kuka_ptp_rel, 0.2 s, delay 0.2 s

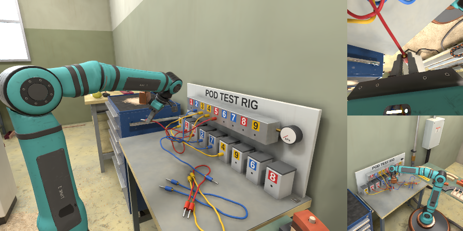R joints -5 -8 107 29 96 -117, 516 145 184, -27 46 -84, -86 -51 0, 14. Camera -61 -607 479, 68 68 -28, 70 -71 -2

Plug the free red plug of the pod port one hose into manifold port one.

PTP_REL {A1 -0.91, A2 -0.58, A3 -0.37, A4 0.43, A5 -3.58, A6 8.19}
GRIP(0.4)
